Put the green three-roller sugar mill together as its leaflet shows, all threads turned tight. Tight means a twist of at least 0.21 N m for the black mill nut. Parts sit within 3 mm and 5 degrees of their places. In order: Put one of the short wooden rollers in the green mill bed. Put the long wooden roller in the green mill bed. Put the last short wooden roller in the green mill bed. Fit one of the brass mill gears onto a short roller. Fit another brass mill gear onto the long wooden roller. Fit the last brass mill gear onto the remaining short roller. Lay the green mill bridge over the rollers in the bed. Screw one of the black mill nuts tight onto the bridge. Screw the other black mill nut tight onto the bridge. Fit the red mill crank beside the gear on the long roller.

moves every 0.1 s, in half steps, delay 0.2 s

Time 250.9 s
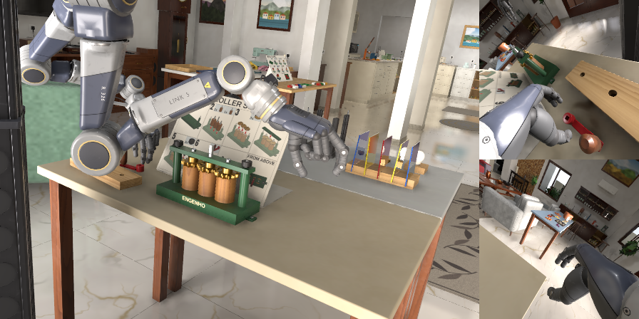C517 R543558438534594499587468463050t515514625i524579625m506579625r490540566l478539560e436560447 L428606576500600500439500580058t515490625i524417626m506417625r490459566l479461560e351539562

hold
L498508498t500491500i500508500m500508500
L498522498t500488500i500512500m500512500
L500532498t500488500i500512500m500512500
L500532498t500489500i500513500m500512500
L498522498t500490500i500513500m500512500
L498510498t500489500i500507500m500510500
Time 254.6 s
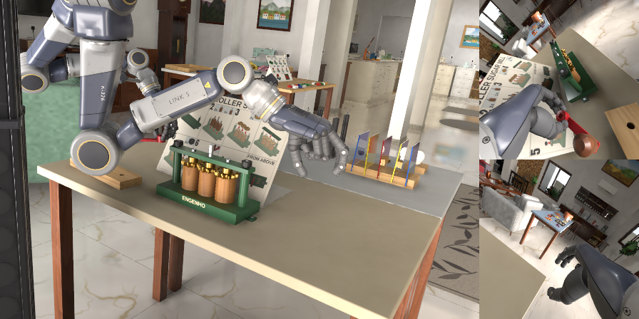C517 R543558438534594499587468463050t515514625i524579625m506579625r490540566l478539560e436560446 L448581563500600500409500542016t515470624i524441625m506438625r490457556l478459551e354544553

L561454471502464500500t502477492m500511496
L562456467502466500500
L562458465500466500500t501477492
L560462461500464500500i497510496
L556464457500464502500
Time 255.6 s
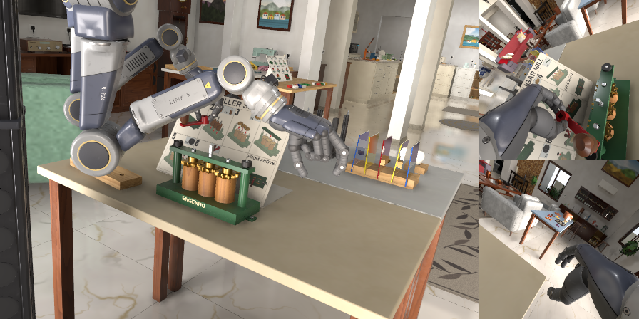C517 R543558438534594499587468463050t515514625i524579625m506579625r490540566l478539560e436560446 L482559542499600501403499475016t515470624i524440625m506438625r490457556l478459551e401560527

L511532436500480498500e490498494
L504540454500490500500
L501538480
L500528496498498500500
L498512500
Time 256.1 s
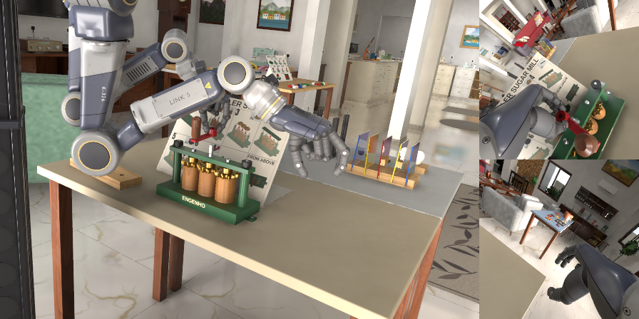C517 R543558438534594499587468463050t515514625i524579625m506579625r490540566l478539560e436560447 L488565524499600502412500453016t515471625i523440625m506438625r490457556l478459551e402559522

hold
hold
hold
L498500502490502504500
L498504504482504505500
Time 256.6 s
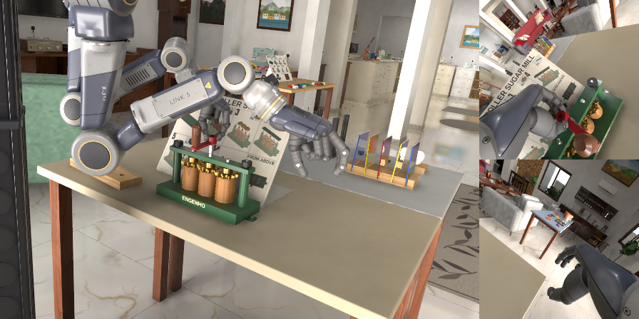C517 R543558438534594499587468463050t515514625i524579625m506579625r490540566l478539560e436560447 L488569523499600501412500452016t515471625i523440625m506438625r490457556l478459551e401560524

L498506504488502503500
L498508504496500502500
L496510500
L496510500
L496510500
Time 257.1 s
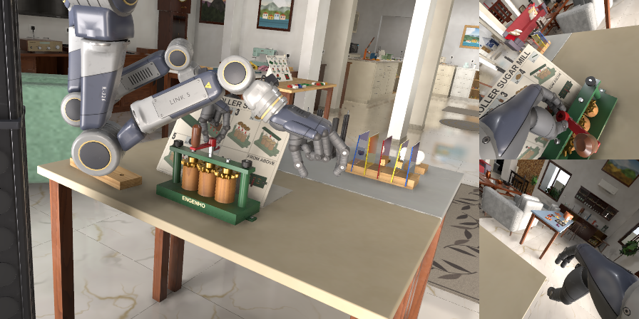C517 R543558438534594499587468463050t515514625i524579625m506579625r490540566l478539560e436560447 L488571524496600493412493454016t515471625i524440625m506438625r490457556l478459551e401560524

L498510500
L498510500
L496508500500498500500
L496508500
L498510500
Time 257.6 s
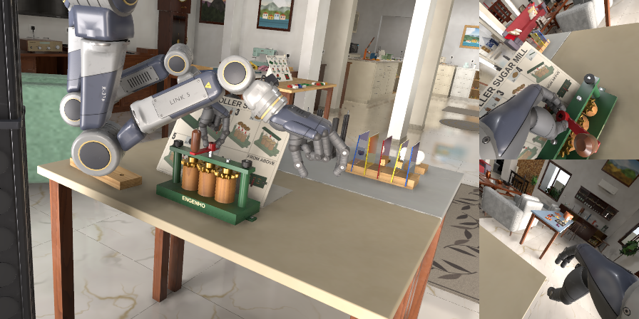C517 R543558438534594499587468463050t515514625i524579625m506579625r490540566l478539560e436560447 L488574524496600493412494453016t515471625i524440625m506438625r490457556l478459551e399560527

L498510500
L498508500
L498504500
hold
hold
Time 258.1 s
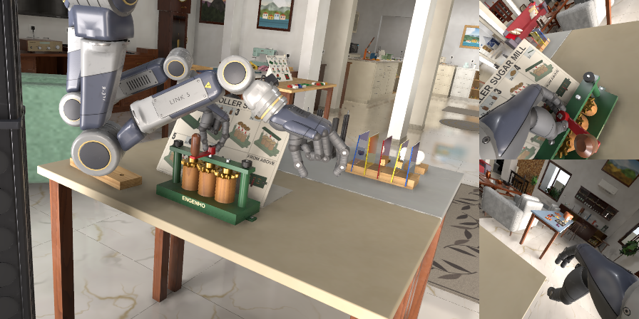C517 R543558438534594499587468463050t515514625i524579625m506579625r490540566l478539560e436560447 L488576524497600493412494453016t515471625i523441625m506438625r490457556l478459551e398560528

L498498500
hold
hold
hold
hold
hold
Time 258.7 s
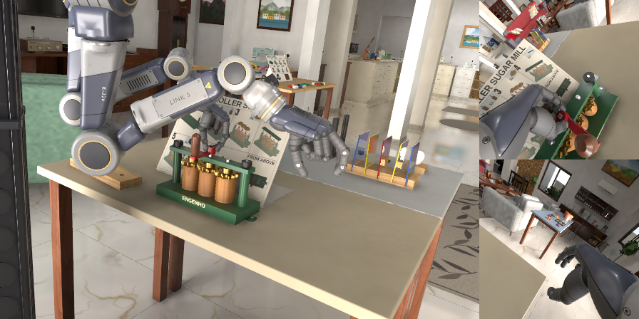C517 R543558438534594499587468463050t515514625i524579625m506579625r490540566l478539560e436560447 L488576524497600493412494453016t515471625i523441625m506438625r490457556l478459551e398560528

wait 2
Lt501482494i499508497m500508497
L498502500t500495499i500502499m500502499
Lt500501500i500499500m500499500
L496502500t500502500i499497500m500498500
Lt500503500i499496500m500497500
Lt500504500i500495500m500496500r500500501
Lt500510500i500486500m500487500r500503503l501502503
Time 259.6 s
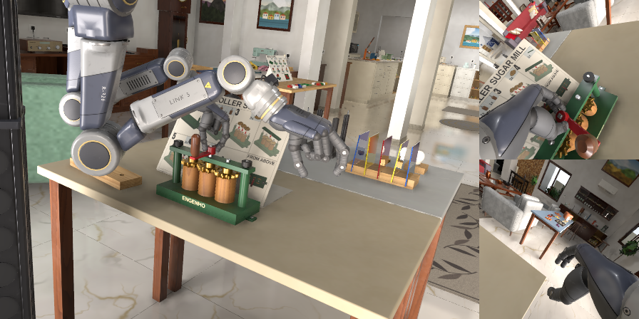C517 R543558438534594499587468463050t515514625i524579625m506579625r490540566l478539560e436560447 L488576524497600493412494453020t515473625i524439625m506436625r490457556l478459551e398560529

Lt500508499i500488500m500490500r500502506l501502506
Li500492500r500501504l500501504
Lt500501500r500500503l500501502
Lr500500502l500500502
hold
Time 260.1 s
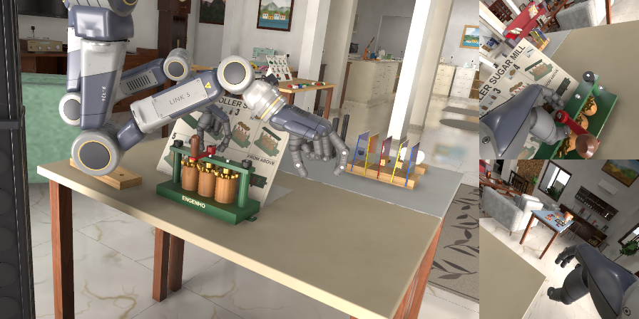C517 R543558438534594499587468463050t515514625i524579625m506579625r490540566l478539560e436560447 L488577524496600493412493453042t515482624i523425625m506425625r490460561l479460556e398560529

L498498500r500500502
Lr500500502l500500502
L498498500r500500502
L498496500r500500502
Lr500500502
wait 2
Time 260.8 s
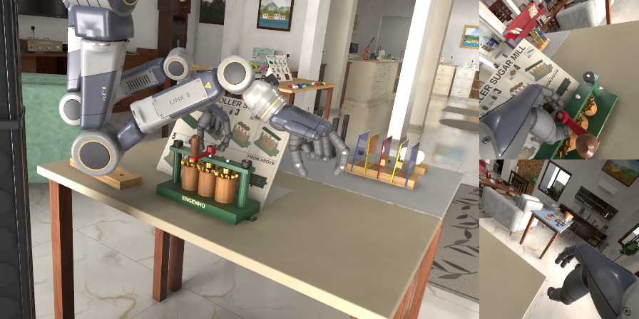C517 R543558438534594499587468463050t515514625i524579625m506579625r490540566l478539560e436560447 L488576524496600493412493453042t515482625i523425625m506424625r490460565l478461559e398560528

L498478500t500505500i500495500m500495500
L498454500t500513500i500487500m500487500
L498446502t500518500i500482500m500482500
L496446506502496498500
L493446512502486492500
L493450516503476486500
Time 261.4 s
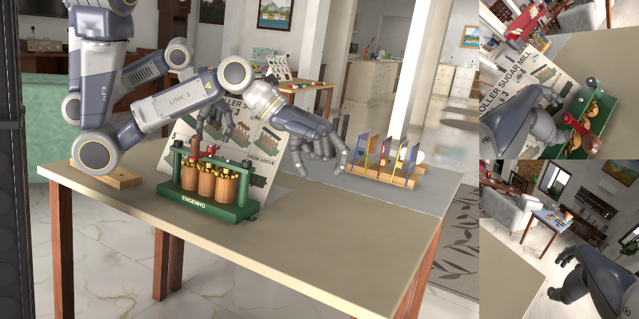C517 R543558438534594499587468463050t515514625i524579625m506579625r490540566l478539560e436560447 L488568524496600493412493453065t514493625i524413626m506413625r490460566l478461559e402559523

L491452518501470482500
L489454518501470482500
L487454517501470480500
L485456517499470480500
L479460517499472480500
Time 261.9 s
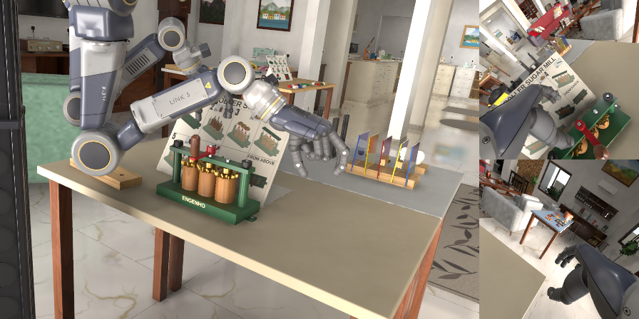C517 R543558438534594499587468463050t515514625i524579625m506579625r490540566l478539560e436560447 L487554528511599495425505434080t515501625i524406625m506406625r490460566l478461559e405558519

L471468517497472480500
L461482514497478486500
L461494510496484492500
L476500505
L490502502500498500500
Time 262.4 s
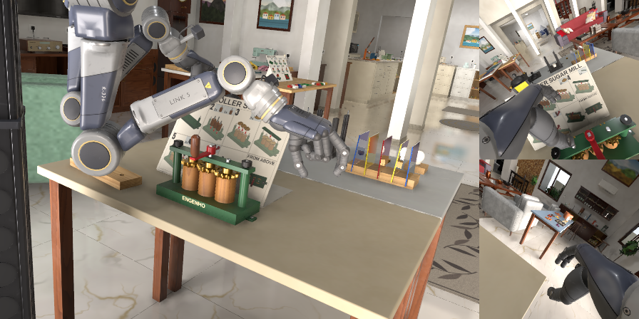C517 R543558438534594499587468463050t515514625i524579625m506579625r490540566l478539560e436560447 L481545533530596499446515417080t515501625i524406625m506406625r490460566l478461559e401559522

hold
hold
hold
hold
hold
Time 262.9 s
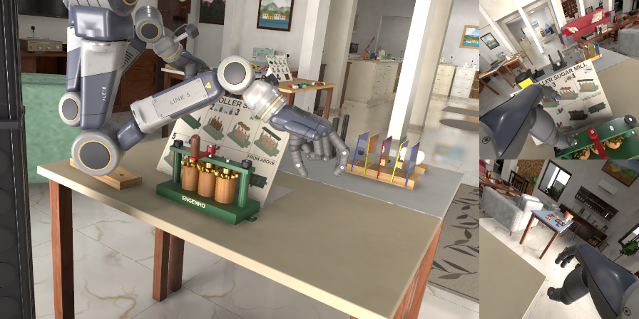C517 R543558438534594499587468463050t515514625i524579625m506579625r490540566l478539560e437560447 L478545533531595499450515415080t515501625i524406625m506406625r490460566l478461559e400560525

L496500500
hold
hold
hold
hold
hold
